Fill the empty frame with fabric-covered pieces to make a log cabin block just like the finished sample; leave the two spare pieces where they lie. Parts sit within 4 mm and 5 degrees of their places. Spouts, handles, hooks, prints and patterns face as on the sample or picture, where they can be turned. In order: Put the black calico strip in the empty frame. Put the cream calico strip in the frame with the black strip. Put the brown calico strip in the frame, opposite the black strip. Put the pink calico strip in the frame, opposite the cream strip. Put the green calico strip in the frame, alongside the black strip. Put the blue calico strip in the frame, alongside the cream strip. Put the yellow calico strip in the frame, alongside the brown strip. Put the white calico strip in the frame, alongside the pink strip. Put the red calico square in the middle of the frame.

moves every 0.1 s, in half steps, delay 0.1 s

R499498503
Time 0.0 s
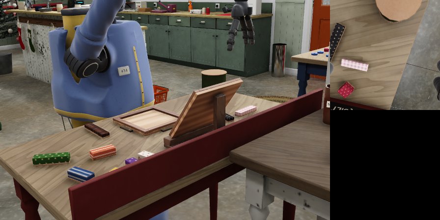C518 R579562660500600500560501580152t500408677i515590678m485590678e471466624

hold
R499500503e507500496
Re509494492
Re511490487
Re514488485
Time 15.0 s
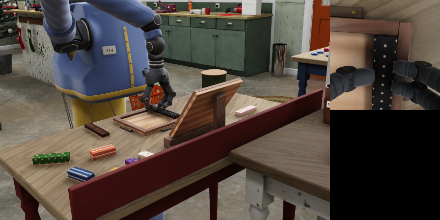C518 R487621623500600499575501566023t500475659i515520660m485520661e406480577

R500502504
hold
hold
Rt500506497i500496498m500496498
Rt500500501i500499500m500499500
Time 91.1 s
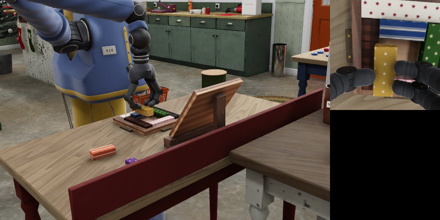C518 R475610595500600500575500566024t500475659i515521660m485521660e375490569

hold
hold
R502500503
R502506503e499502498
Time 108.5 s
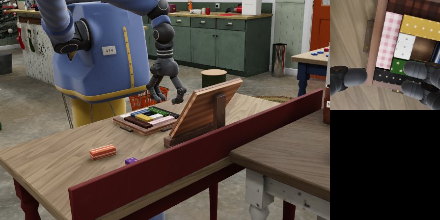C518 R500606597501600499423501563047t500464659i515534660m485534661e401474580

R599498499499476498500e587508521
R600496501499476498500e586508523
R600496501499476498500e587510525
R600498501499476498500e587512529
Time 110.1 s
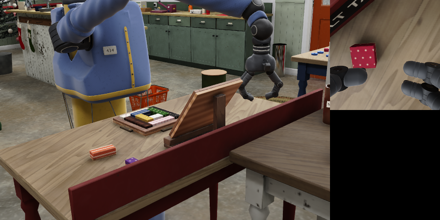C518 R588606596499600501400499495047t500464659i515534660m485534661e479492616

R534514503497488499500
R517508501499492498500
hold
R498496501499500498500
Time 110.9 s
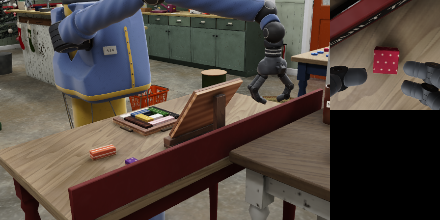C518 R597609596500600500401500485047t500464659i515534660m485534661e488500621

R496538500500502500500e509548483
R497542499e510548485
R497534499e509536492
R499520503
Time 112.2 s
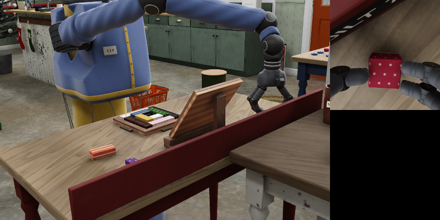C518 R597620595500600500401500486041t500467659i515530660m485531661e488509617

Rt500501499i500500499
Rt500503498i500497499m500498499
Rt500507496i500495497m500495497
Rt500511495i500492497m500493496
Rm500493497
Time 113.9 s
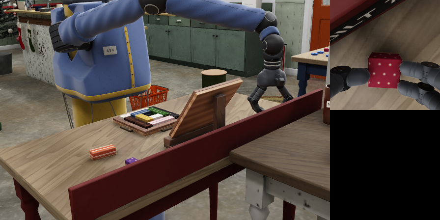C518 R597620595500600500401500486039t500468659i515529660m485529660e488508617

R493446504497494502500
R472436507497490502500
R444440508497488502500
R417462510497488502500
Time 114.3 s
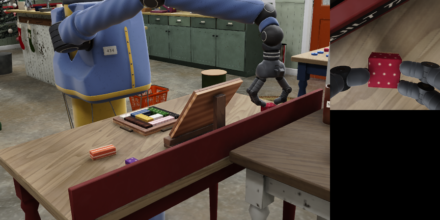C518 R595612596499600499402499482039t500468659i515529660m485529660e485500618

R402486512498488504500
R397498510498488504500
R398498512498488504500
R397498515499488503500
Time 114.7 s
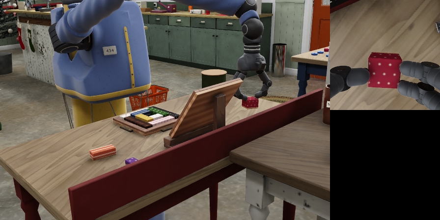C518 R575605597498600495404497472039t500468659i515529660m485529660e468488607

R397498515498488504500
R396498513498488504500
R397500515498488504500
R399500514498488504500
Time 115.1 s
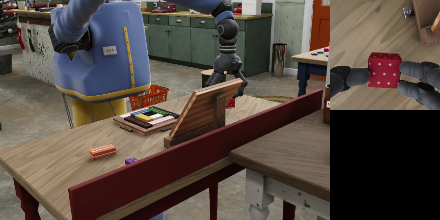C518 R555605599498600492407495465039t500468659i515529660m485529660e450480597

R399500514498488504500e429474475
R399498514498488504500
R399496514498488504500
R398498512497488502500
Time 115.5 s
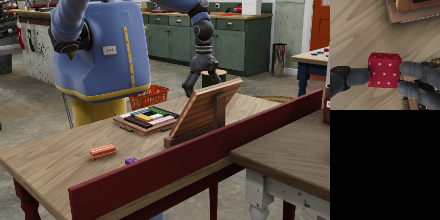C518 R530605602497599489411493455039t500468659i515529660m485529660e433474591

R399498514497488502500
R399500514498488504500e429484486
R399498514496488505500
R399498514495488503500
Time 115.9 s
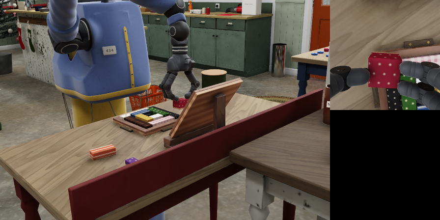C518 R508606604498599486415491447039t500468659i515529660m485529660e416470587

R400498513497488502500
R414498512497488502500
R429498510497488502500e447492497
R451498508497490502500
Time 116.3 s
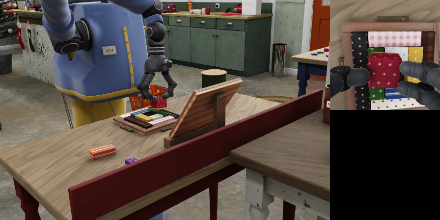C518 R486606606499598483421489440039t500468659i515529660m485529660e400467584

R469498507499494503500
R486496504
hold
hold
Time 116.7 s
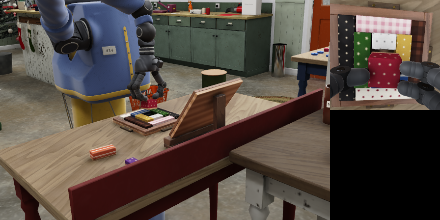C518 R478606607499598481424487436039t500468659i515529660m485529660e394466584

R500498504
hold
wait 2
R502496503
hold
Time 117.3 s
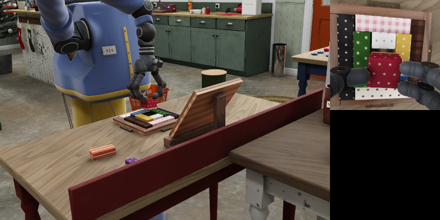C518 R478606607499598482424487436039t500468659i515529660m485529660e394466584

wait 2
R501500502
R501506502
R503508501
R503508501497500499500
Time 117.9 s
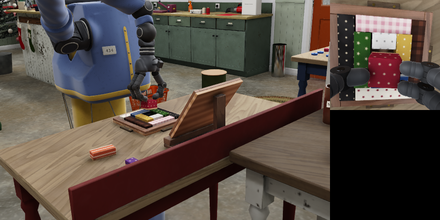C518 R479606607499598482424487436039t500468659i515529660m485529660e394466584

R501508502
R501508502
R500508504
R501506506
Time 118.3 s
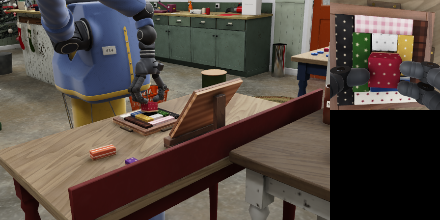C518 R479609606499598481424487436039t500468659i515529660m485529660e396468583

R501504506504500500500
R500502500513500499500
R498504492521500497500
R498504489524500497500
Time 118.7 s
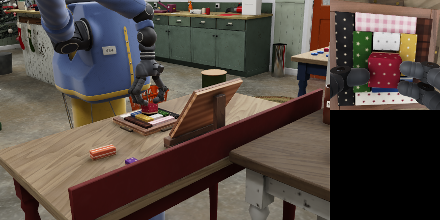C518 R479610607499599485424489436039t500468659i515529660m485529660e394470581

R500506493522500498500e455532476
R502508499513500499500
R501508502
R501508502
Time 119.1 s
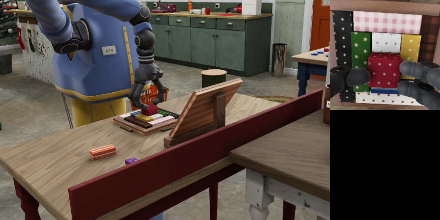C518 R479612605500600499424500435039t500468659i515529660m485529660e385476576

R501508502
R499508503
R499508503
R501508502
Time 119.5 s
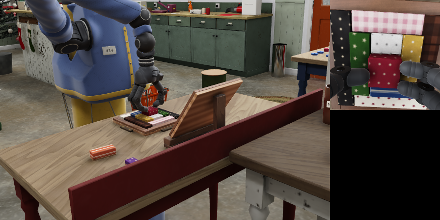C518 R479615605500600500424500435039t500468659i515529660m485529660e386478575

R501508502
R501506502
R499504503
hold
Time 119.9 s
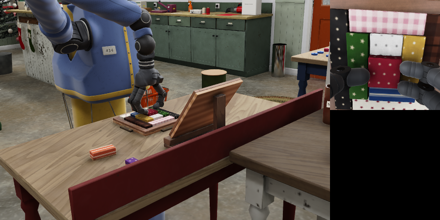C518 R479617605500600500424500435039t500468659i515529660m485529660e387479575

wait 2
Rt500507497i500496499m500496499
Rt500501500i500499500m500499500
Rt500498500i500501500m500501500
Rt500497500i500503500m500503500
Rt500495500i500505500m500505500
hold
R501492502t500499500
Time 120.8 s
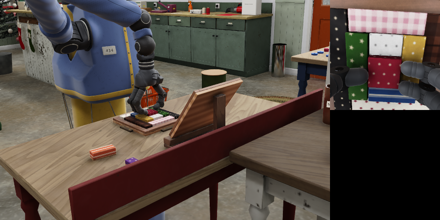C518 R479617605500600500424500435044t500465659i515531660m485531660e387480574

R502478503
R503460501
R505442497e481470518
R509430492e483464522
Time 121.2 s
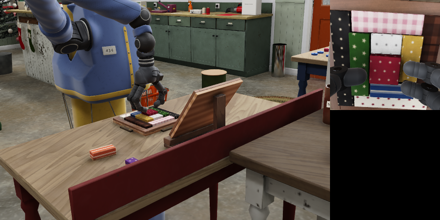C518 R479614605501600500424500435048t500464659i515534660m485534660e385477576

R520426483t500501500e489468521
R527430475e494474517
R528434469e500476519
R529434466t500500499
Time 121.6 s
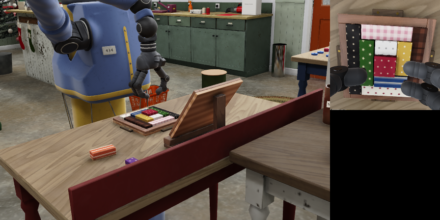C518 R482600602501600500424501435047t500464659i515534660m485534660e382470581

R528438469
R526446473
R519458482498500501500
R513474490
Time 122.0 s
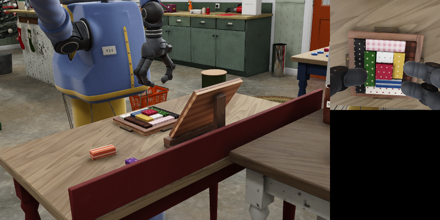C518 R489585593500600500424500435047t500464659i515534660m485534660e383465585

R505488497
hold
hold
hold
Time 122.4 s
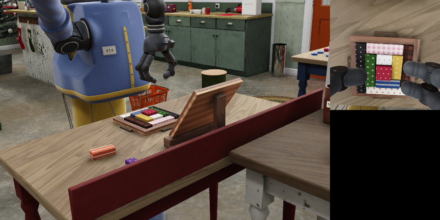C518 R490582592500600500424500435047t500464658i515534660m485534660e384463586

hold
hold
hold
hold
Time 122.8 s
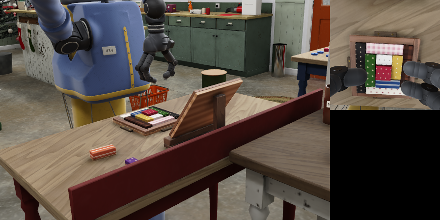C518 R490582592500600500424500435047t500464658i515534660m485534660e384463586

hold
hold
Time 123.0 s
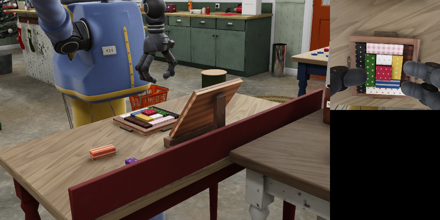C518 R490582592500600500424500435047t500464658i515534660m485534660e384463586

R502496503
done
